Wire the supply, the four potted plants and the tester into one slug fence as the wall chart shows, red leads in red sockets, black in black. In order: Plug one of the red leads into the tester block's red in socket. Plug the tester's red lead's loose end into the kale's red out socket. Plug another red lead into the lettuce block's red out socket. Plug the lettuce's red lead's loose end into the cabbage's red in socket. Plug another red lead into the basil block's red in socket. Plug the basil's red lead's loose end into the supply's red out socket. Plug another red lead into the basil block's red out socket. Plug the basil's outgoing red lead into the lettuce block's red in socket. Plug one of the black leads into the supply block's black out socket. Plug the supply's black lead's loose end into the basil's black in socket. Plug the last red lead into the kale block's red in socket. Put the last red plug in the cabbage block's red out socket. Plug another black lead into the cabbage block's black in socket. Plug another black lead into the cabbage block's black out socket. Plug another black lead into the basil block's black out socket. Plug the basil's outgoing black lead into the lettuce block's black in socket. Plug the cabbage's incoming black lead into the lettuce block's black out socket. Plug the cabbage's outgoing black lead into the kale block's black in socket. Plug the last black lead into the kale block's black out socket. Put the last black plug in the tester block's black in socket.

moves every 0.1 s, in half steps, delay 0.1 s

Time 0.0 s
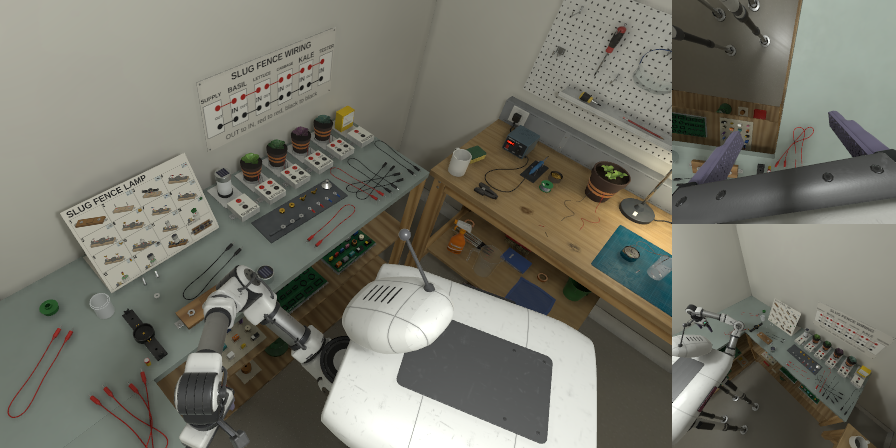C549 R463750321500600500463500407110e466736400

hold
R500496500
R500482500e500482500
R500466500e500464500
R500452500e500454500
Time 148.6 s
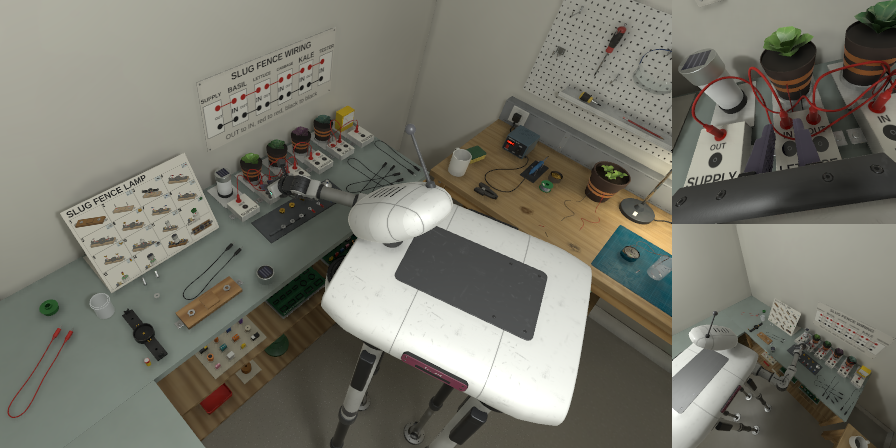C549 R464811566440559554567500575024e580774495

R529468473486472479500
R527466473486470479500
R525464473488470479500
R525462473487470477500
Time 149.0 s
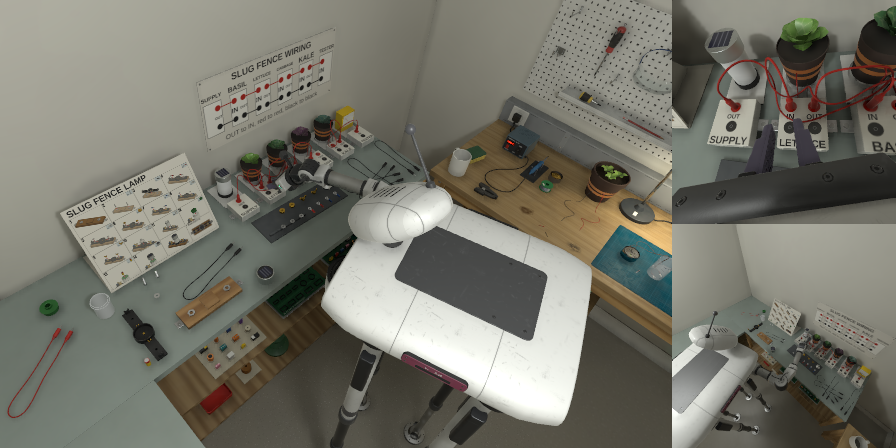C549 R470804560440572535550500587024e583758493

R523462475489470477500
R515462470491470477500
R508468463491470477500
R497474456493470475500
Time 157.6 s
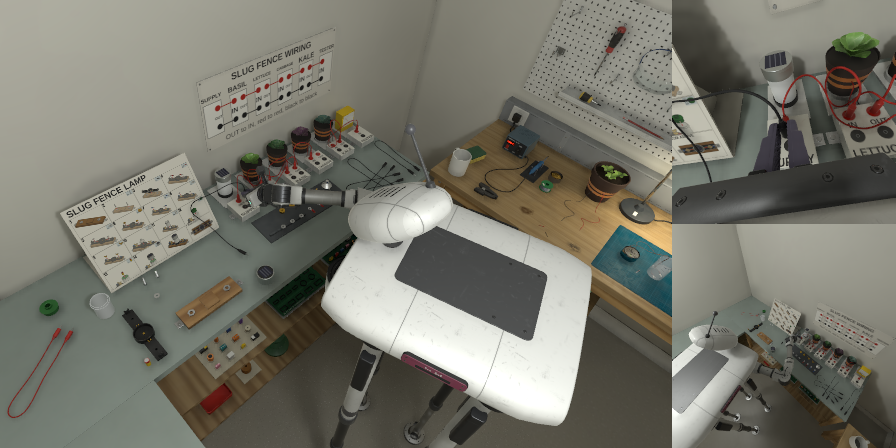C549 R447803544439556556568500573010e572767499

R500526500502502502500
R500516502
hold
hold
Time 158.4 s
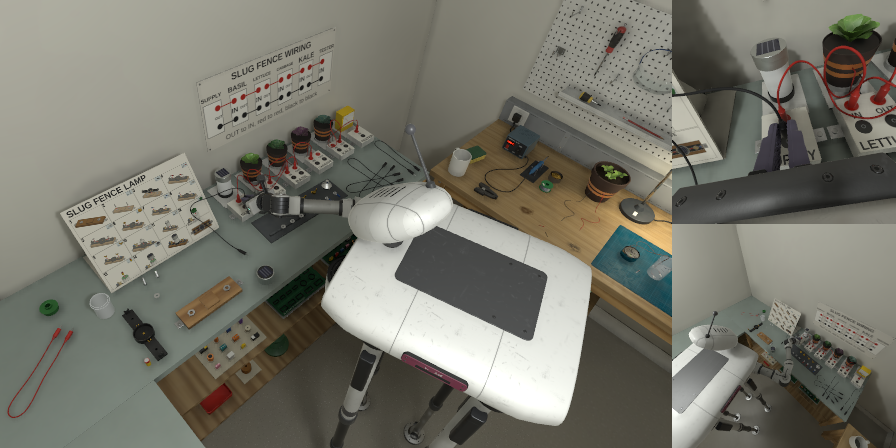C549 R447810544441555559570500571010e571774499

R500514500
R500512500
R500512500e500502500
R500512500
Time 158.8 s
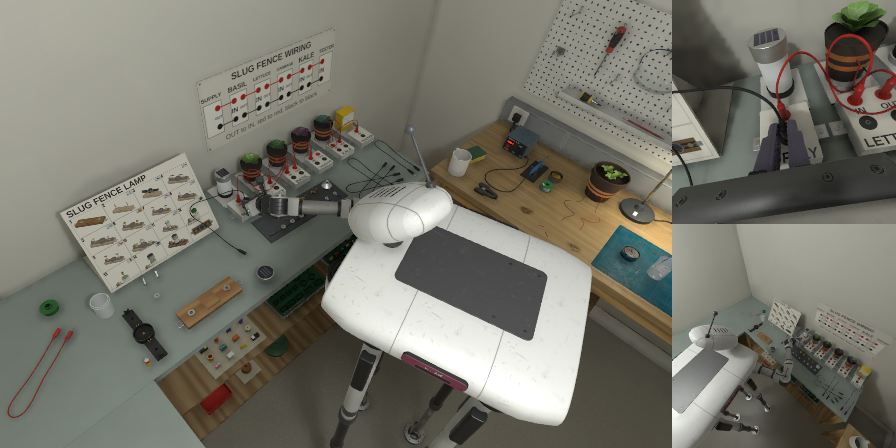C549 R446812544441556558570500571010e570775499

R500514500
R502514500
R502514500
hold
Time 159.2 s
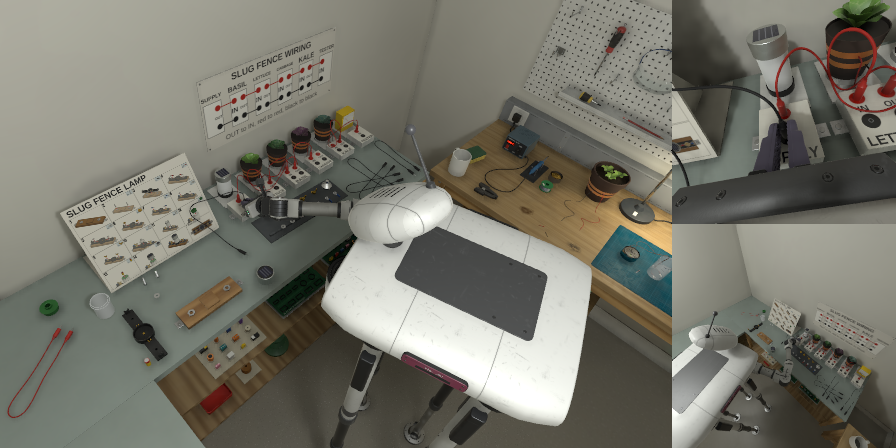C549 R446814544441555558570500571010e570776499

hold
R500516500
R500524500
R500528500
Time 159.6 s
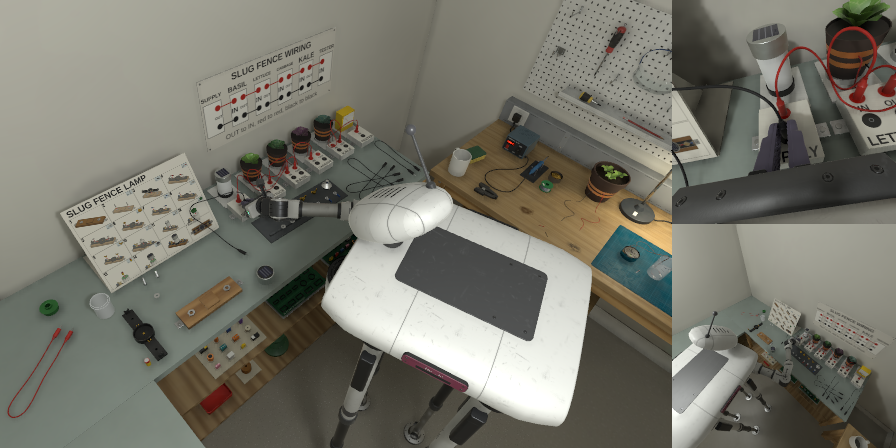C549 R446814544440555559570500571010e570777499

R500530500
hold
hold
R500512500
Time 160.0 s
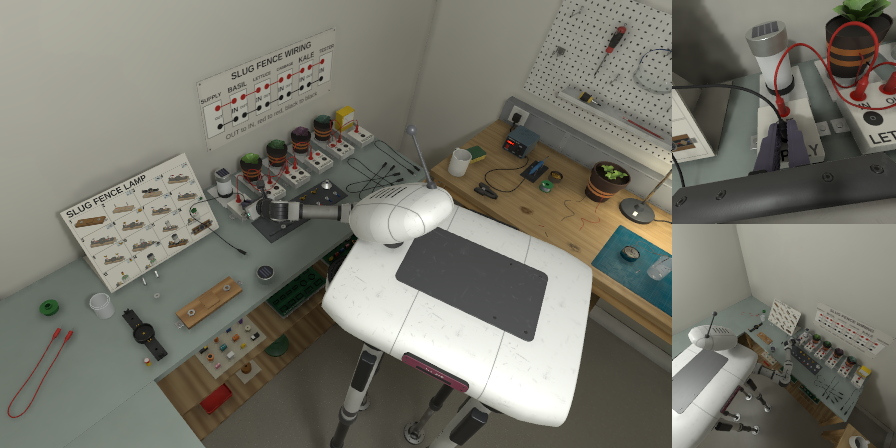C549 R446816544440554559570499571010e571779499

R500502500
R500500500
R500498500
hold
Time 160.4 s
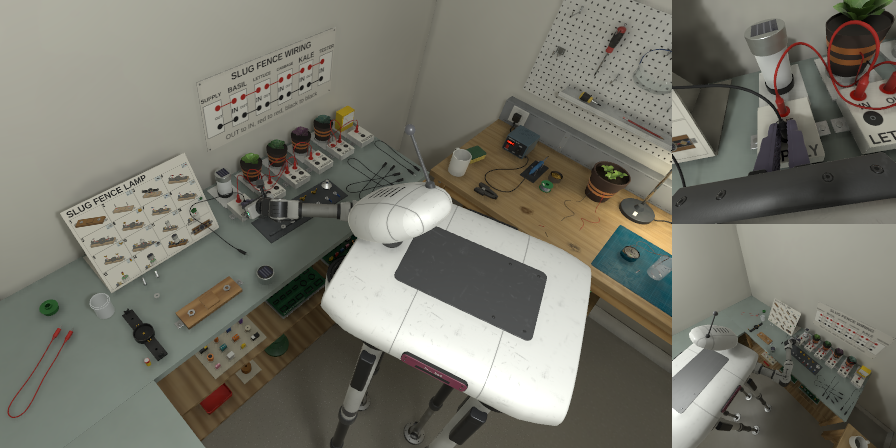C549 R446815544441556558570500571010e570778499

R502496500
hold
hold
R502496500500500500514
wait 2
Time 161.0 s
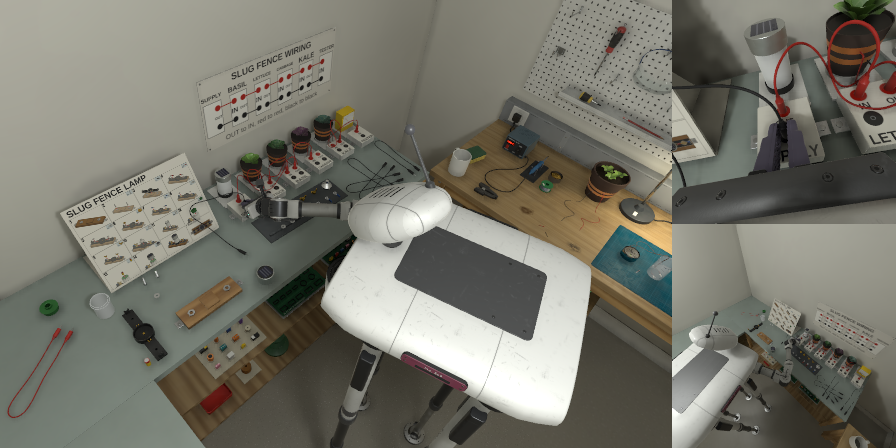C549 R446815544441556558570500571010e570777499

hold
hold
hold
R502500496
R505494493
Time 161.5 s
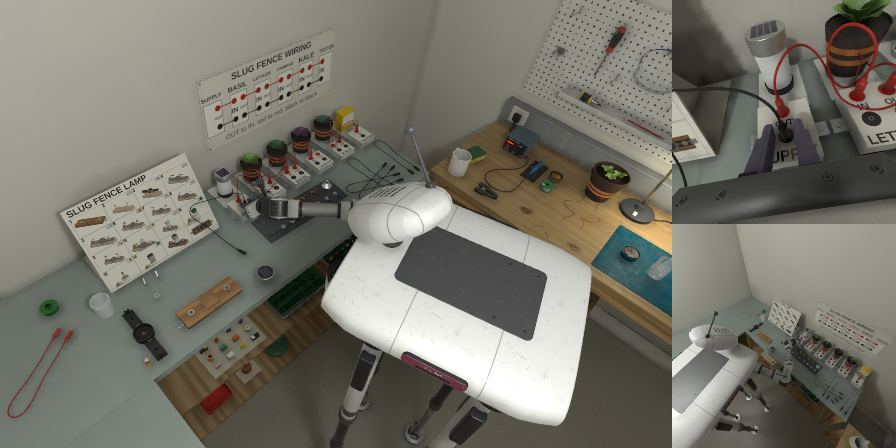C549 R446815544441556558570500571024e570777499

R515486486498500498500e514482497
R524478477496500496500e523472493
R529472473491498491500e522448496
R531470470484496482500e512420497
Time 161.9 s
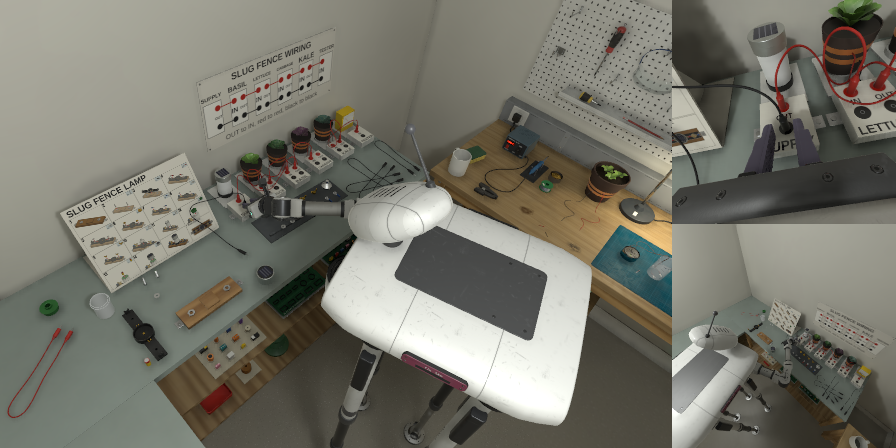C549 R450811540442558557570500571024e573774498

R531468470477494474500
R529462471475492473500
R529466473475492471500
R527462475475494471500
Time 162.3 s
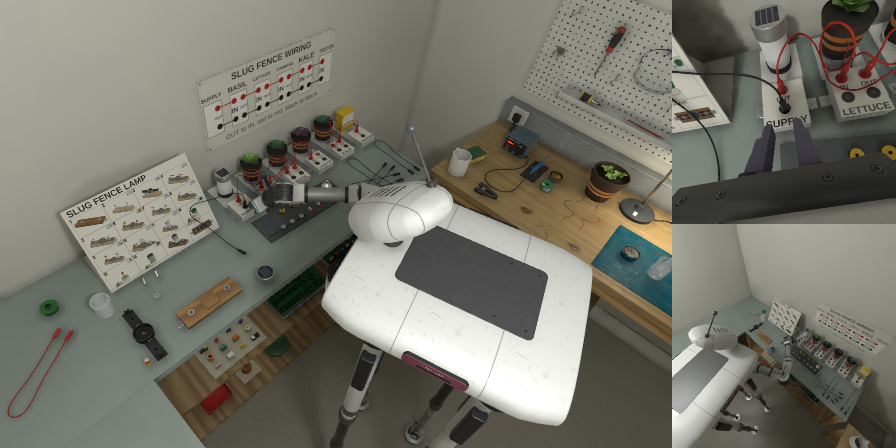C549 R456804534451576544567500574024e575756498

R525460473475494471500
R523460471477494470500
R516466466477492470500
R507474457477492470500
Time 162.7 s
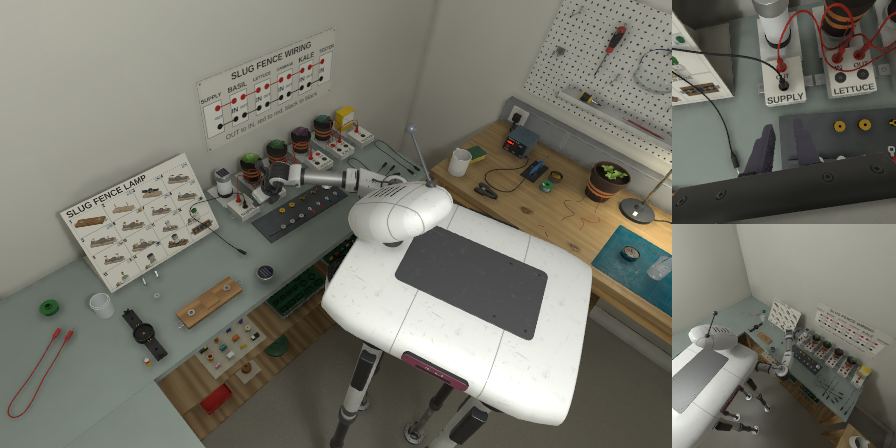C549 R462796528467590527563500577024e571743497

R499484450476494468500
R488494449476494468500
R482504450478494468500
R478512450478494468500
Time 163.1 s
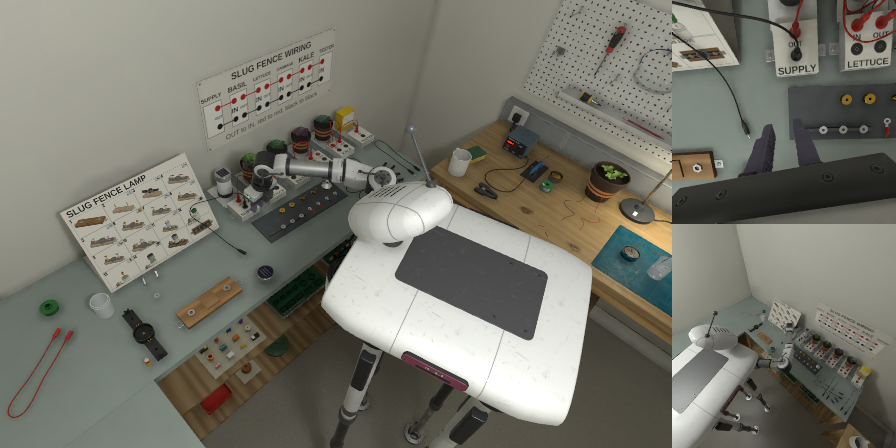C549 R460793518487599509559500580024e559737499

R475516450479494470500
R475520452479494470500
R475524454480492468500
R477526456480492468500
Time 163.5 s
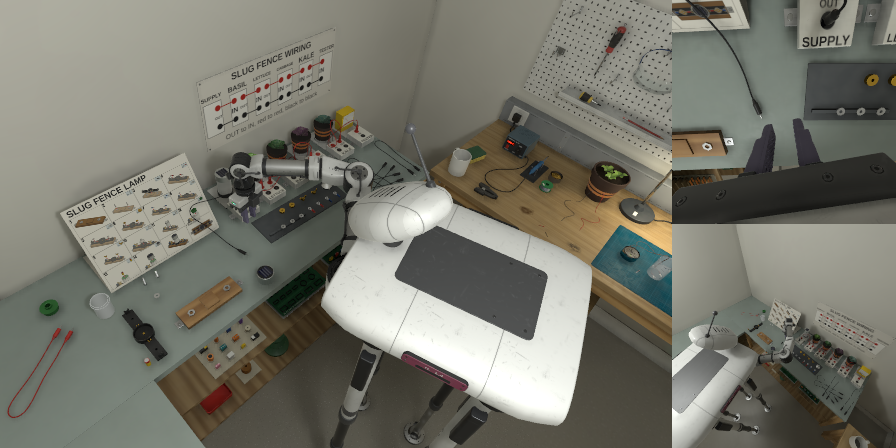C549 R455797508509599494556500583024e542736502

R477534458480494468500
R480540464480494468500
R482546468482494468500
R487548473482494468500
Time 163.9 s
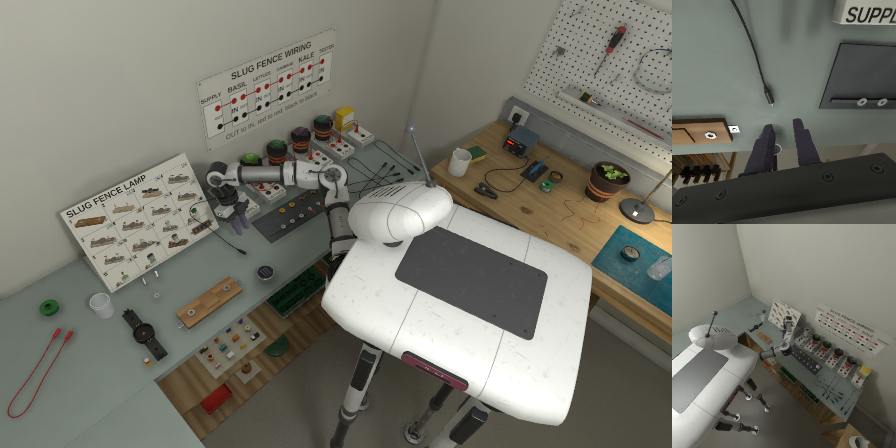C549 R451804500532593480552500586024e523741502

R490542479485494473500e434524487
R495530487490496485500e456502487
R497514494497498494500
hold
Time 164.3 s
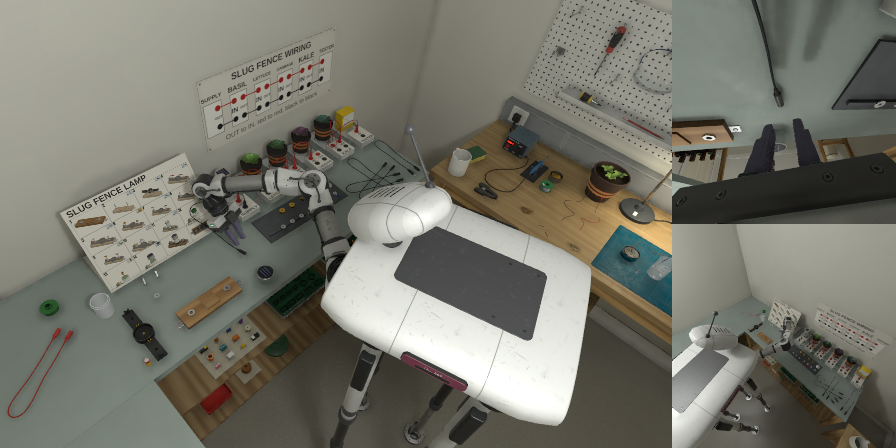C549 R449812496547584473549500587024e509746500

hold
hold
hold
R500526498500502500500
R500550496500504500500
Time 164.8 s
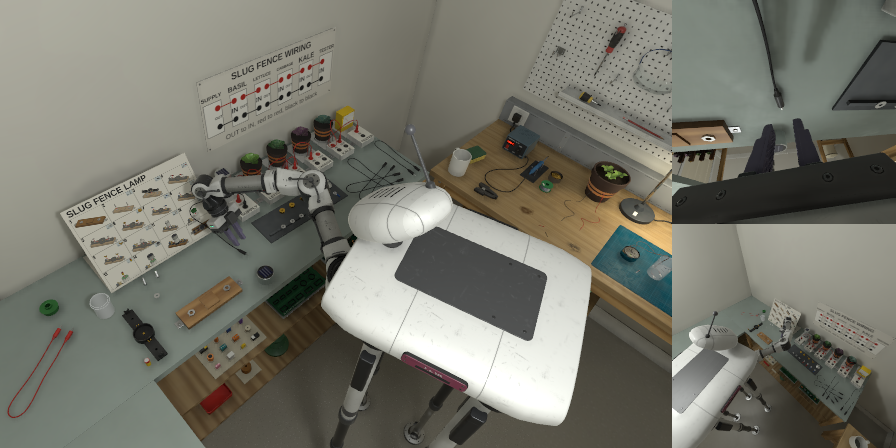C549 R449812496547584474549500587024e509746500

R502562496
R502554498500502500500
R502540498500502500500
R500526500
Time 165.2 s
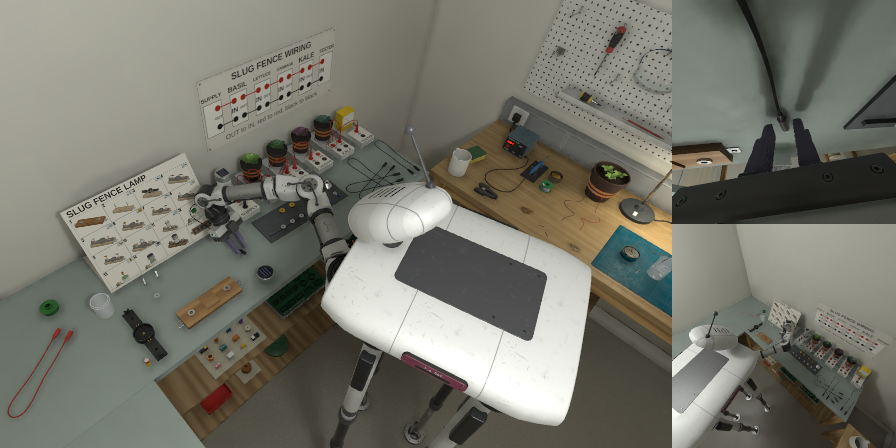C549 R449824495547584472550500586024e508752501

R500514500
hold
R500510500500500500476
hold
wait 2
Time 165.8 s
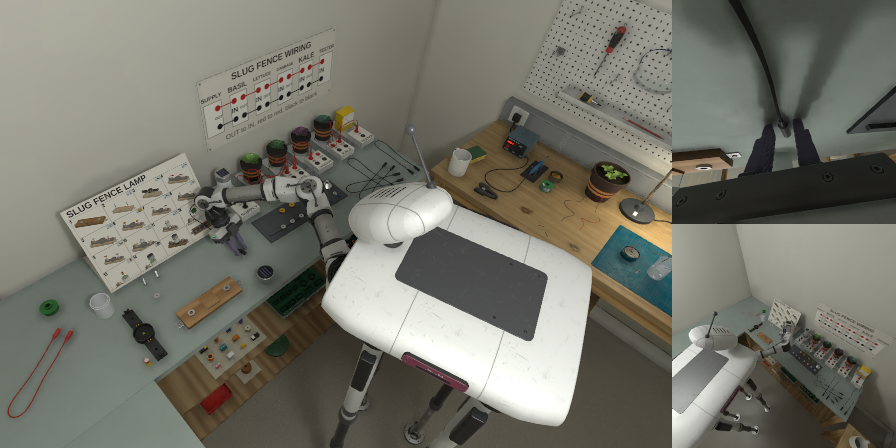C549 R449826495547584472551500586024e507753501

hold
hold
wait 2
R502502500
R504490500
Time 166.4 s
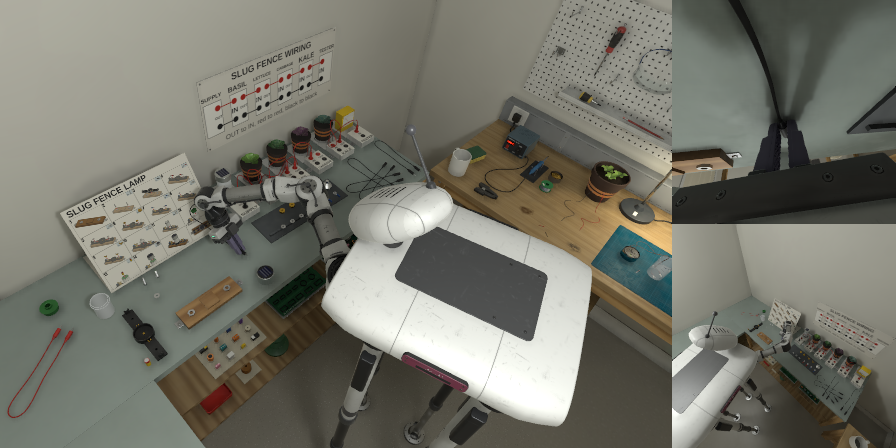C549 R449826495547584472551500586010e507753501

R508462501500500502500
R514426500502500504500
R518404498505502510500
R518396498510504517500
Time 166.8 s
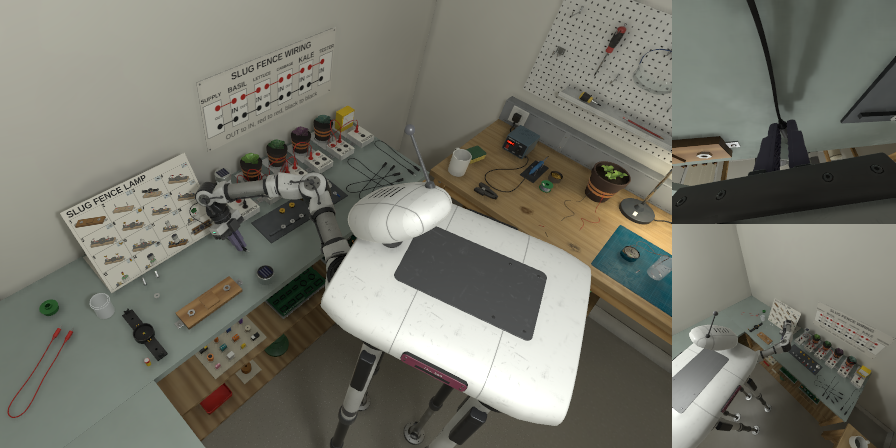C549 R450818495546585473551500586010e511748501

R518394498513504525500
R518394500515504527500
R519398510517506526500e579446489
R525404525517506526500e582468493
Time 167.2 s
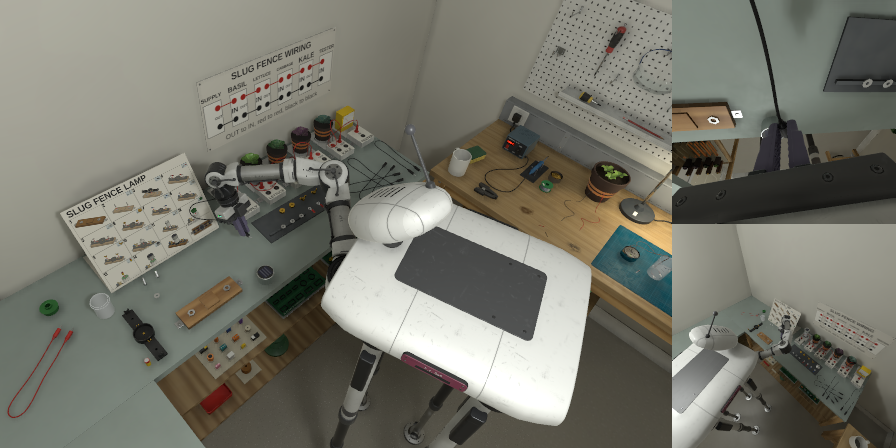C549 R454796494531593481553500585010e525732500

R530422551517506526500e584480493
R532446575517504526500e580504499
R534470591517504526500e577528506
R535488599517506526500e577532504
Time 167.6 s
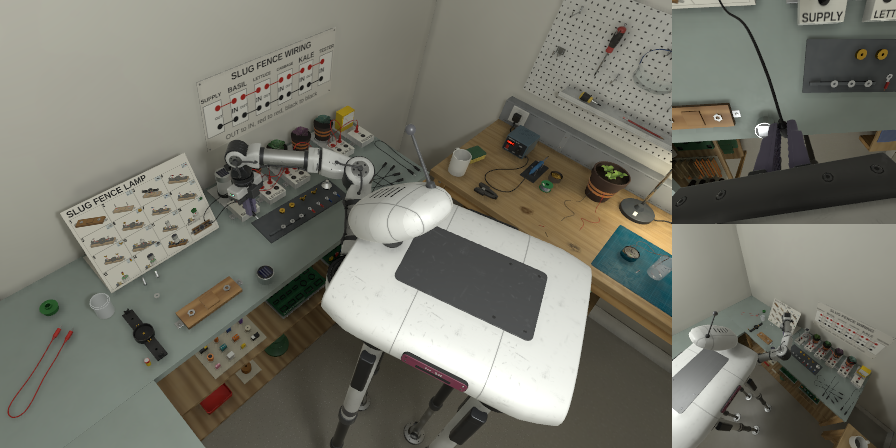C549 R460779504511599492556500583010e543728498

R533494601519506526500
R533494599519504526500
R533494599519504526500
R533496599521506528500
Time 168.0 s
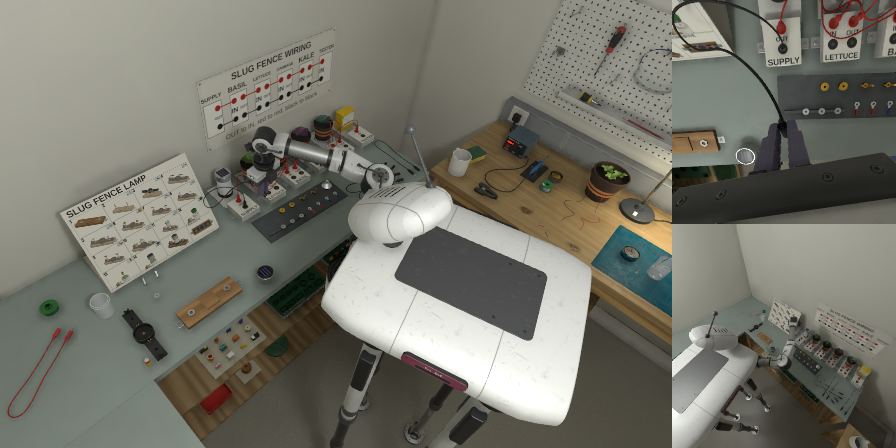C549 R468777525492600505559500581010e558734498

R533494599521506528500
R533494599521506526500
R533496601521506526500
R533496599521506526500
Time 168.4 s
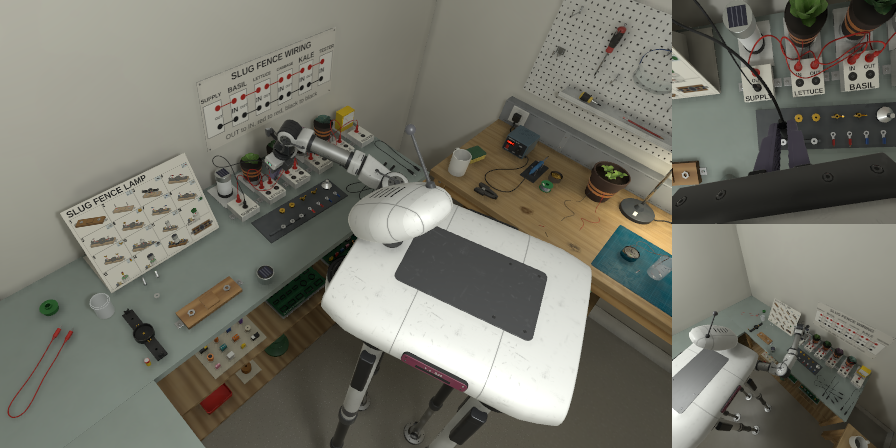C549 R475776546474594520562500578010e570740496

R533494599521506526500
R533494599521504526500
R535500599521504524500
R533504599523506524500
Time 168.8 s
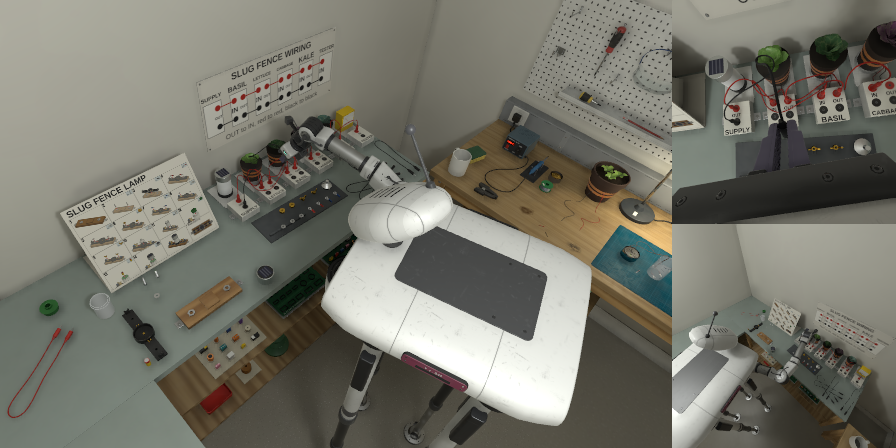C549 R482775566459584535565500576010e577749495

R530522589523506526500
R524552574523506526500
R518580550521506526500
R509596525521506524500
